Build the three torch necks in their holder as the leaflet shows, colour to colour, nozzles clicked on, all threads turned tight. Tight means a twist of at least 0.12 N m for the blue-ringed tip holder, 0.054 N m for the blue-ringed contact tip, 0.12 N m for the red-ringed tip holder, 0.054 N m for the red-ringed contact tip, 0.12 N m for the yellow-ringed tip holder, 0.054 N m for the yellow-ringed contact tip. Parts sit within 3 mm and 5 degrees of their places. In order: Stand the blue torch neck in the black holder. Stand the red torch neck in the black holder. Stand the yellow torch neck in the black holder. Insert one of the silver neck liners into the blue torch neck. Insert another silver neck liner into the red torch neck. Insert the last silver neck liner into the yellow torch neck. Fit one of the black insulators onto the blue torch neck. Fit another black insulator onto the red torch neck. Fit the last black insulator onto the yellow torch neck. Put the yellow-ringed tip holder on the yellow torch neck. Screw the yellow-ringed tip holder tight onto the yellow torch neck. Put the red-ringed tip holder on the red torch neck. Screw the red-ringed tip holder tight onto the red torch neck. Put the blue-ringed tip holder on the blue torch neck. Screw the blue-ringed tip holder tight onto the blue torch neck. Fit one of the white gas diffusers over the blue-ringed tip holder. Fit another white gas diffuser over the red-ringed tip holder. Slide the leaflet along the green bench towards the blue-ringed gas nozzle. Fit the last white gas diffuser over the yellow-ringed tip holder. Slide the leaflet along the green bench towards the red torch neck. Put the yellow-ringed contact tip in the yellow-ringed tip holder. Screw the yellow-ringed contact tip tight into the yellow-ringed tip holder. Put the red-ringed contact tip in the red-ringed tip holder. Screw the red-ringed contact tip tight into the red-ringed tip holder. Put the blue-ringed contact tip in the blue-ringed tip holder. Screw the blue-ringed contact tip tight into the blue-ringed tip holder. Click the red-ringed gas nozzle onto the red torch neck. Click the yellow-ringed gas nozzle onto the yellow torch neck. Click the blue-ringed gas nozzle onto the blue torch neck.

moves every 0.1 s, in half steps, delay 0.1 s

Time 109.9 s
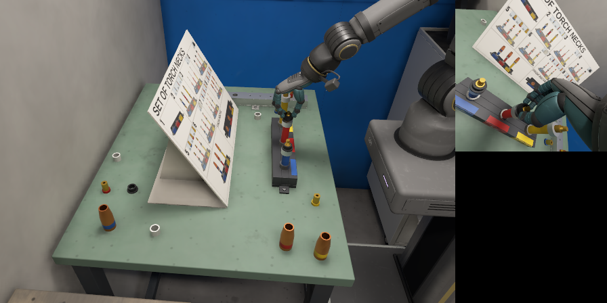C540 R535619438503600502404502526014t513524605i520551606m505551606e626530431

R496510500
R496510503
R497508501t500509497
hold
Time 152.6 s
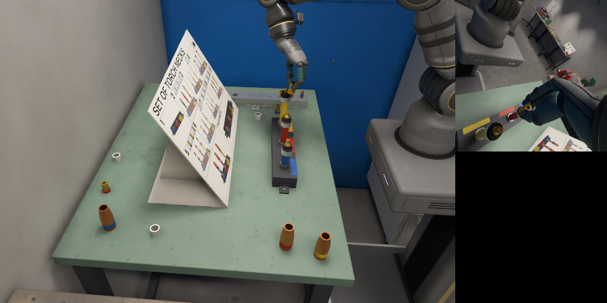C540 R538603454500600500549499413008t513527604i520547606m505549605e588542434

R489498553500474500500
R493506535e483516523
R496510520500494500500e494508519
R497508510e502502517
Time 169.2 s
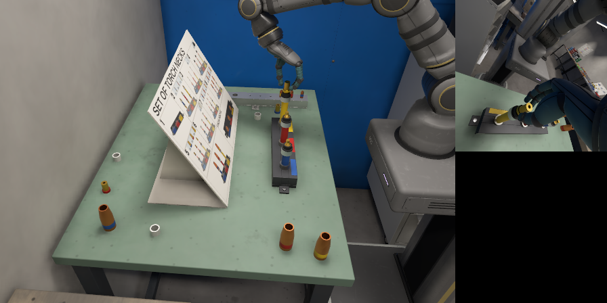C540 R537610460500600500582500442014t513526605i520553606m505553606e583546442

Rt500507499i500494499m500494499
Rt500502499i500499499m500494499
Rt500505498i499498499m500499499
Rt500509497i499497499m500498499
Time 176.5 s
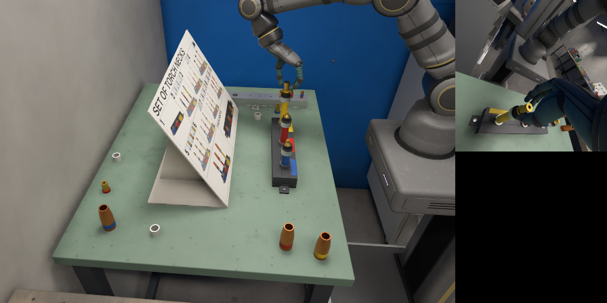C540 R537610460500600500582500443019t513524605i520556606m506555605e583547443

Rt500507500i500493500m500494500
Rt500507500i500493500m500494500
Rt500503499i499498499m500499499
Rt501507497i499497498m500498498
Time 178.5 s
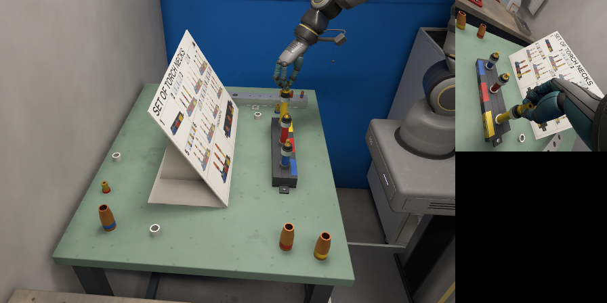C540 R537610460501600500405501470007t511531604i521549606m505550606e623530433

R498498499502602501500
R497498501501596503500
R496498500501592503500
R496498500502590501500
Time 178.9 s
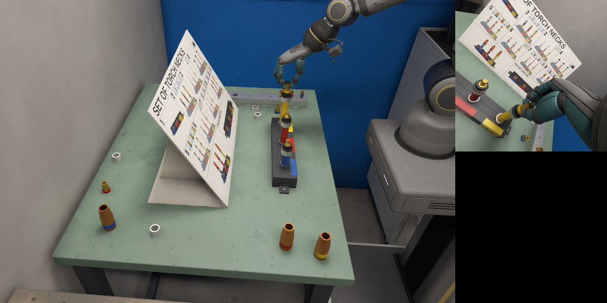C540 R538610460501600499404501529007t513530604i520550606m505550605e628530427

R496500498500596500500
R497500501501606498500
R497500501500616500500
R496500503502628501500
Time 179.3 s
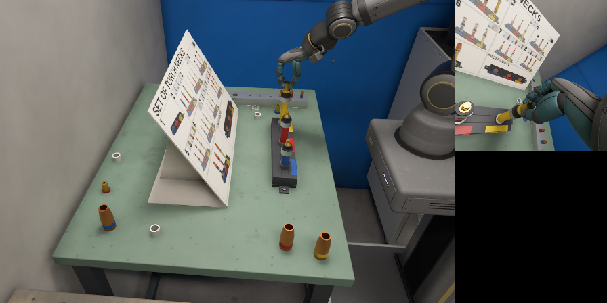C540 R537611459501600499440502580007t513530604i520550606m505550605e624531423

R496498503504634502500
R498498504502640501500t501511497m500495498
R498498504502642501500e384536612
R498500504501642498500
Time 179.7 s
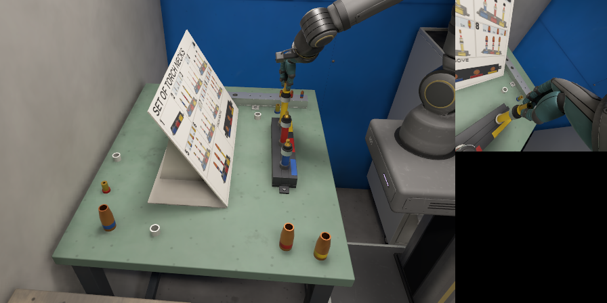C540 R537610460499600499513501599007t512530605i520549606m505550605e609533438

R501502503502626496500
R502502501500584496500
hold
hold
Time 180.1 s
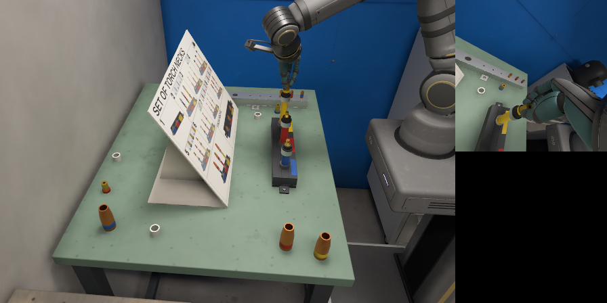C540 R537610460500600500564500577007t512530605i520549606m505550605e596539447

hold
hold
R500500500500456500500t502510497m500496498
R500500500500412500500t501504499i499498499m500498499
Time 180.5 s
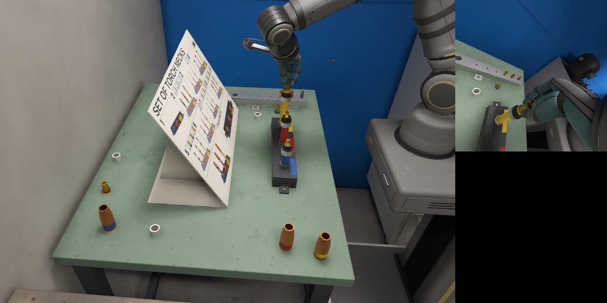C540 R537610460500600500564500577007t512530605i520549606m505550605e597539446

R500500500500374500500t500499500i500501500m500501500
R502498501500364500500t499499500i500501500
R502500501500360500500t499499500i500501500m500502500
R503500499500362500500t499498500i500502500m500503500
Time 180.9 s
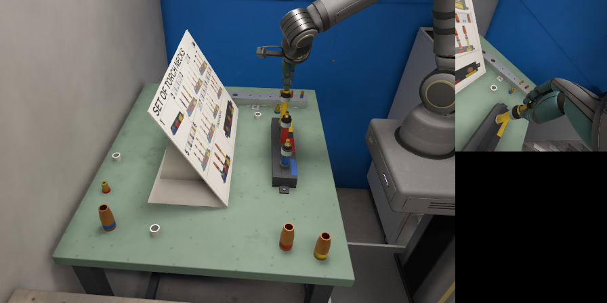C540 R537610460500600499502501600011t513528605i520551606m505551605e613531434

R502500501500368500500t499495500i500504500m500505500
R499498502501376503500t499494499i500506499m500505500
R498494504501386503500t500496499i500504499m500503500
R497494505500396504500i500502500m500501500
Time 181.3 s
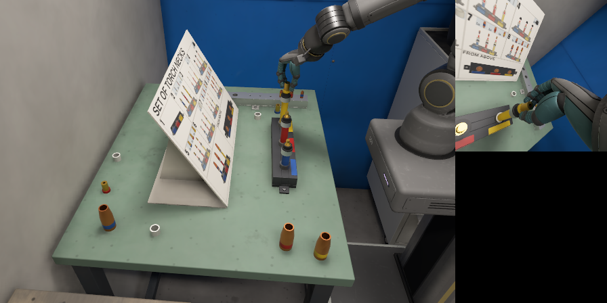C540 R537611459502600499428502569021t512523605i520556605m505556605e625530422

R497494505500404504500
R497498505499408502500
R498500504500406500500i500499500
R499502502500404500500
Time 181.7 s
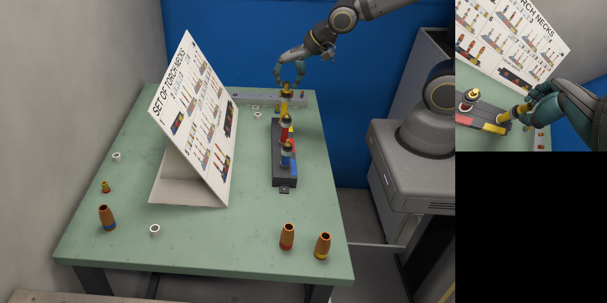C540 R537610460501600499404501529022t512522604i520557605m505557605e628530428

R497500501500394500500
R496498503499380502500
R496498503501368503500
R496498503498362504500
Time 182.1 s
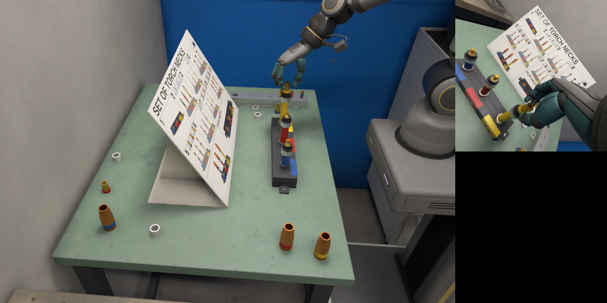C540 R537610460502600500405502468021t512522604i520556605m505557605e619530434

R498500504499360502500
R499500502498360499500
R499502502498358499500
R499500502498360499500
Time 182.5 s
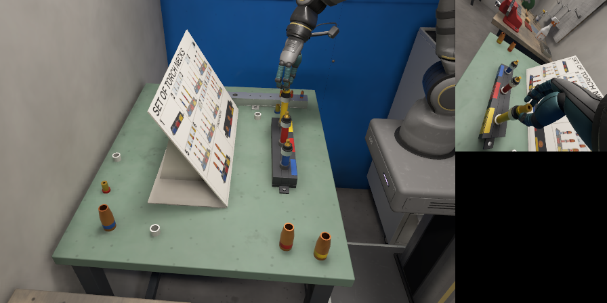C540 R537610460500600500466500406021t512522604i520556605m505557605e601536441

R499500502498360499500
R500500500500360500500
R500500500500360500500
R498500499500362500500
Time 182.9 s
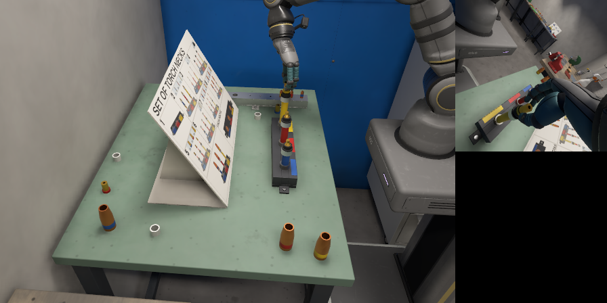C540 R537610460500600500535500406021t512522604i520556605m505557605e588543444

R498500499501390498500
R498500499501432498500
hold
hold
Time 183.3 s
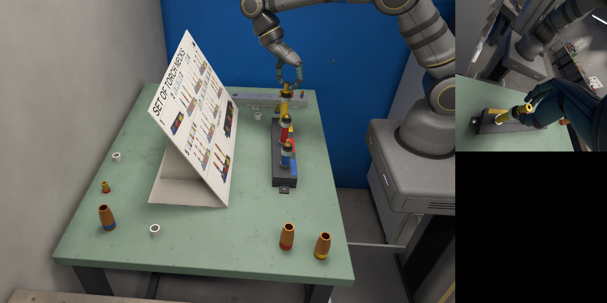C540 R537610460500600500581500441021t512522604i520556605m505557605e584546443

hold
Ri500499500
Rt500504500i500495500m500495500
hold
Rt500504500i500495500m500495500
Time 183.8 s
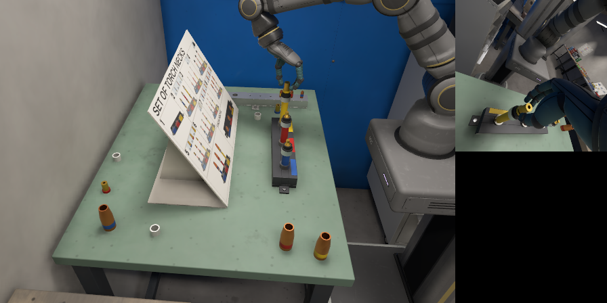C540 R537610460500600500582500442016t513525604i520553605m505553605e584546443

Rt500504500i500494500m500495500
Ri500494500m500495500
Rt500499500m500495500
Rt500501500i499498499m500499500
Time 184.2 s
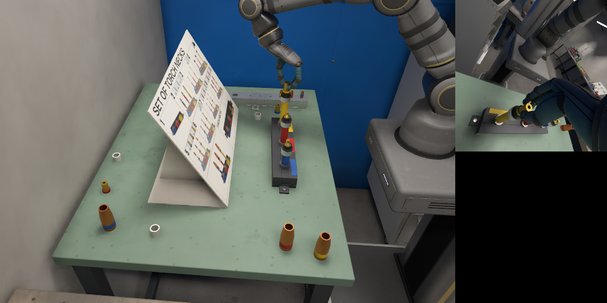C540 R537610460500600500582500442010t512526605i521548606m505548606e584546443

Rt501507499i499497499m500499499
Rt501512497i499496498m500498498
Rt501513496i499495498m500496498
R501500503500528500500i498494498
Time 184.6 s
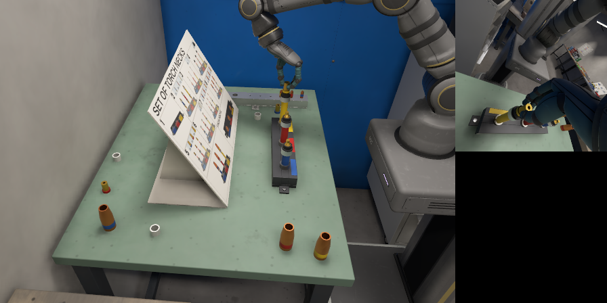C540 R537610460500600500582500442008t512528605i521548606m505549605e584546443

R501500503500570500500i498493498m500494498
R501500503500610500500
R502500501500632500500t502511497
R500500500499638502500
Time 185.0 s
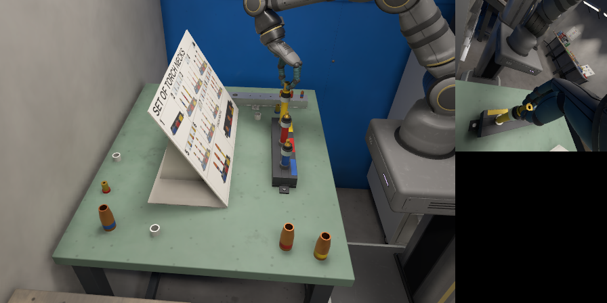C540 R537610460500600500553500415007t511528604i520547606m506549606e588543445

R499500502499640502500
R499500502499640502500
R499500502497642501500
R502500501497642501500t505511497m499493497
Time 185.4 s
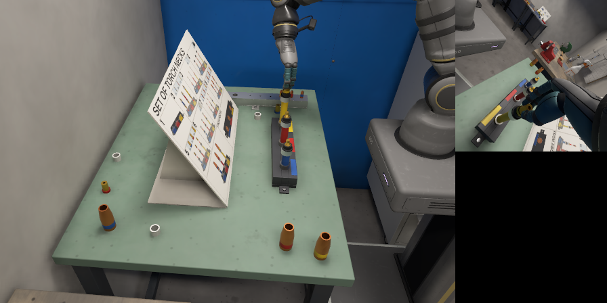C540 R537610460500600501477501403007t511528604i520547606m506549606e601536442

R502500501498642499500
R502500501500640500500
R502500501500640500500
R500500500500630500500
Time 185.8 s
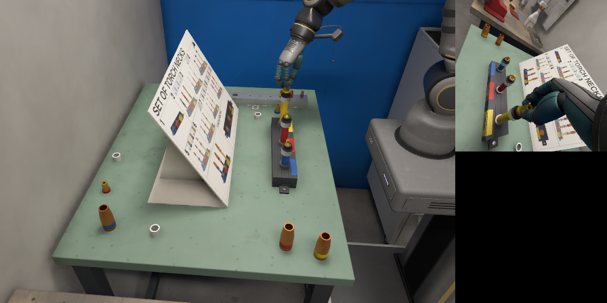C540 R537610460501600500414501450007t512528604i520547606m505548605e618530434

R500500500502616501500
R498500499502602501500
R498500499502594501500
R498500499501590503500
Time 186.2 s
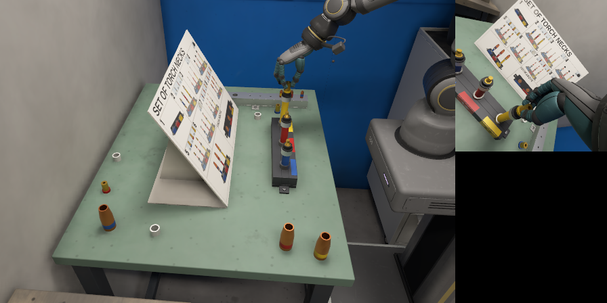C540 R538610460501600499401501514007t512528604i520547606m505548605e628530429

R496500498502590501500
R496500500502594501500
R497502501500604500500
R496502503500614500500
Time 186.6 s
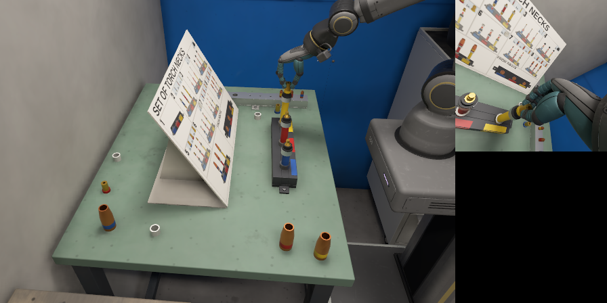C540 R537610459501600499421501561007t512528604i520547606m505548605e626530423

R496500503502624501500
R496500503502634501500
R496498503502638501500
R498500504502642501500
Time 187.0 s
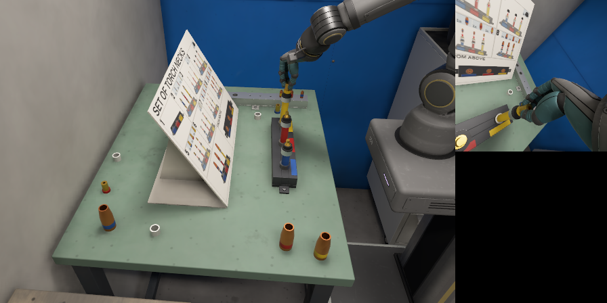C540 R537610460500600499489501599007t513528604i520547606m505548605e614531433

R499500502501642498500
R500502500502632496500
R500502500500592496500
hold
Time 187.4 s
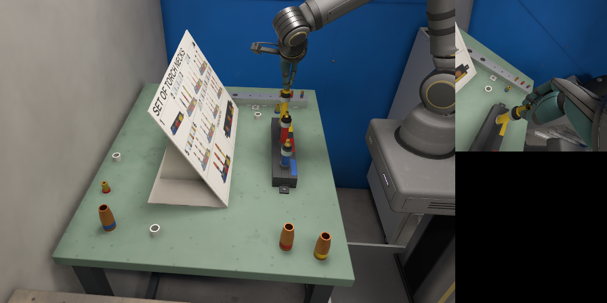C540 R537610460499600500554501584007t513528605i520547606m505548605e598538445

R501502498499516497500
hold
hold
R500502500500494500500t502511496i499495498m500495497
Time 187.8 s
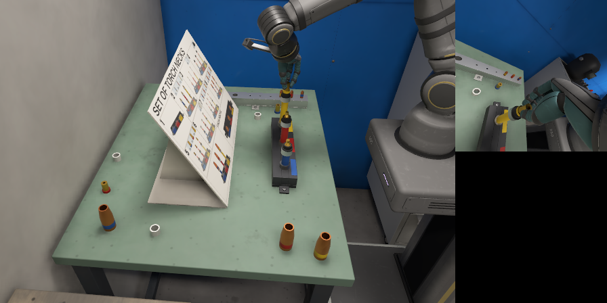C540 R537610460500600500564500577006t513528605i520547606m505548605e596539446

R500500500500456500500t501505499i499497499m500498499
R500500500500414500500t500499500i499500500m500500501
R500500500500378500500i500501500m500501500
R502500501500364500500t500499500i500501500m500502500
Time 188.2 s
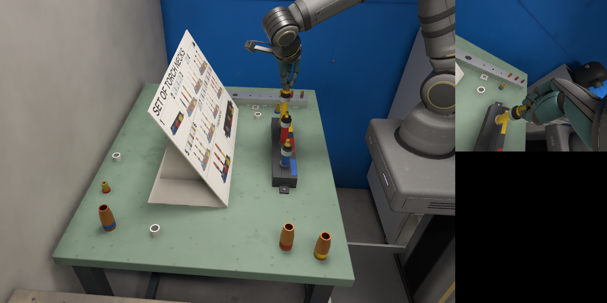C540 R537610460500600500532500595010t513526605i520549606m505548606e604535441

R502500501500360500500t499499500i500502500m500503500
R502500501500362500500t499497500i500503500m500504500
R502498501500368500500t499494500i500508499m500506500
R500496500499376502500t500496500
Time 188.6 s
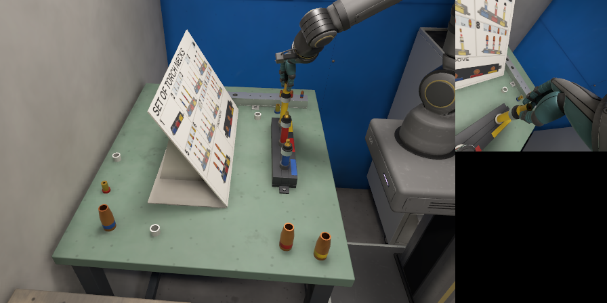C540 R537611459501600499463501593014t513524605i520551606m505552605e621530425

R499494502501386503500t500499500i500504500
R497494505500396504500
R497496505500404504500m501501500
R497498505499408502500
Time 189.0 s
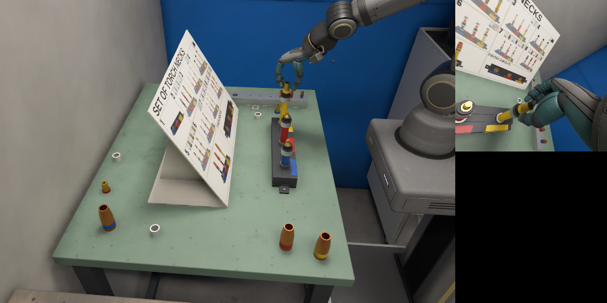C540 R537610459501600499411501546022t513522605i520557606m505556605e628530425

R498500504500406500500
R498500504500404500500
R498500504499394502500
R496498503501380503500
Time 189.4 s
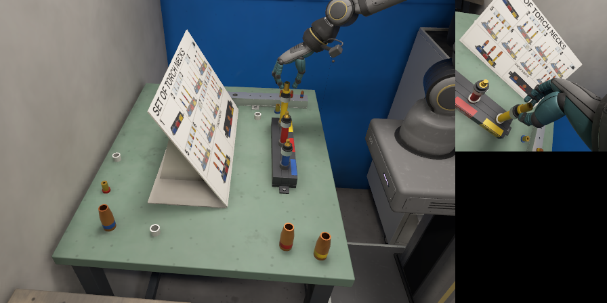C540 R538610460502600499400502502022t513522605i520556606m506556605e625530432

R496498503501368503500
R496498503501362503500
R498500504499360502500
R499500502497360501500
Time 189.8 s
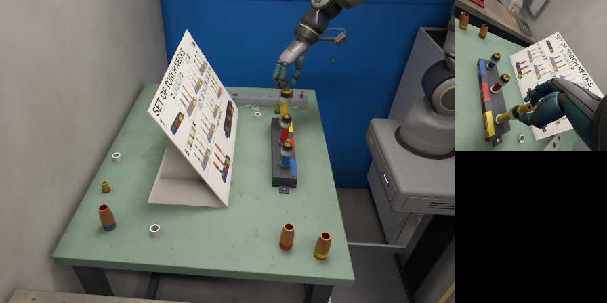C540 R537610460500600501432501427022t513522605i520556606m506556606e610532437

R500502500498360499500
R500502500499360497500
R499502502499360497500
R499500502499360497500
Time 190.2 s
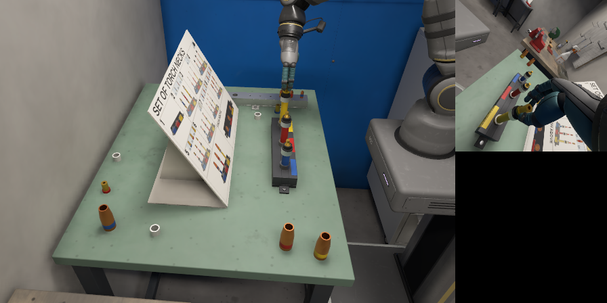C540 R537610460500600500506500400022t513522605i520556606m506556606e593540443

R499500502498360499500
R500500500500362500500
R498498499500388500500
R498498499500432500500
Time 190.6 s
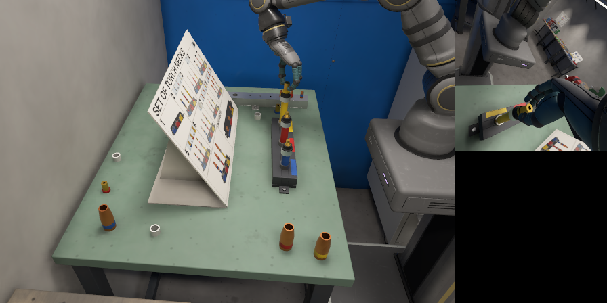C540 R537610460500600500568500427022t513522605i520556606m506556606e584546443

hold
hold
hold
Rt500502500i500498500m500499500
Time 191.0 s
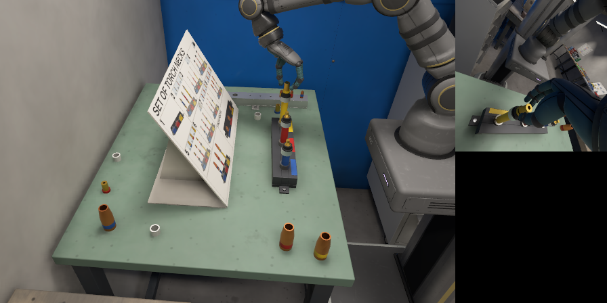C540 R537610460500600499582500442021t513523605i520556606m506556605e583546443

Rt500506500i500493500m500494500
Rt500506500
Rt500506500i500493500m500494500
Rt500506499i499493499m500494499
Rt500501499i499493499m500499499
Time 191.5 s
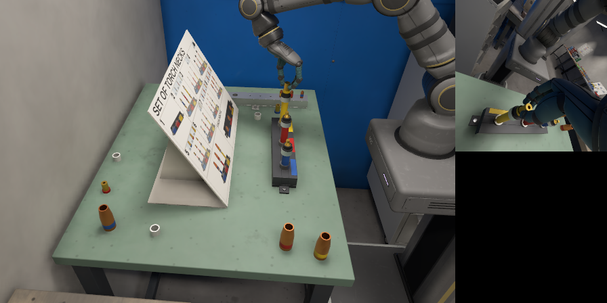C540 R537610460500600500582500442010t513528605i521549606m506551606e584546443

Rt500505499i499497499m499498499
Rt501509497i499497498m499497498
Rt501508498i500499499m500497499
R500500500500526500500i500498499
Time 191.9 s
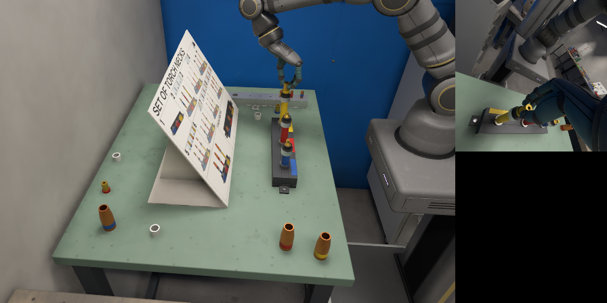C540 R537610460500600500582500442008t513528605i520548606m505550605e584546443

R500500500500570500500i499497499
R502500501500612500500
R501500503500634500500
R501500503500640500500
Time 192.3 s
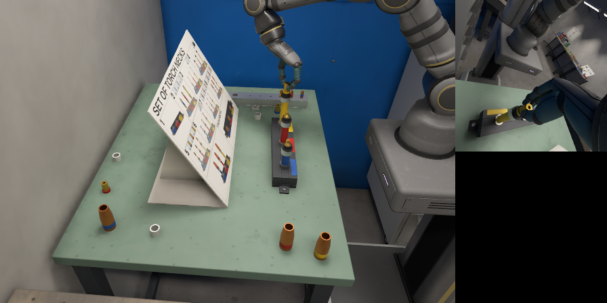C540 R537610460500600500544500410008t512529605i520548605m506550605e588543444

R501500503498642499500t502507498i499496499
R500500500498642499500m499496498
R500500500499642502500
R500500500499642502500
